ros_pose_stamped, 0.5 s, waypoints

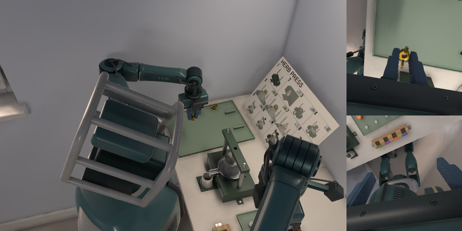R 327 -132 512, 0 0 -100, 0 -100 0, 110. L 246 515 139, 1 0 -100, 97 23 1, 18. Base. Camera 121 -436 1151, 3 69 -73, 100 -6 -1
right_pose: {position: {x: 0.3267, y: -0.1320, z: 0.5115}, orientation: {x: 1.000, y: 0.000, z: 0.000, w: 0.000}}
right_gripper: {position: 0.1100}
left_pose: {position: {x: 0.2463, y: 0.5153, z: 0.1390}, orientation: {x: 0.621, y: 0.783, z: 0.002, w: 0.003}}
left_gripper: {position: 0.0180}
base: {forward: 0.0000, left: 0.0000, turn_left: 0.000}

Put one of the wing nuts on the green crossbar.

right_pose: {position: {x: 0.3266, y: -0.1320, z: 0.5115}, orientation: {x: 1.000, y: 0.000, z: 0.000, w: 0.000}}
left_pose: {position: {x: 0.3299, y: 0.4166, z: 0.2343}, orientation: {x: 0.633, y: 0.774, z: 0.001, w: 0.006}}
left_gripper: {position: 0.0079}
base: {forward: 0.0001, left: 0.0001, turn_left: 0.000}
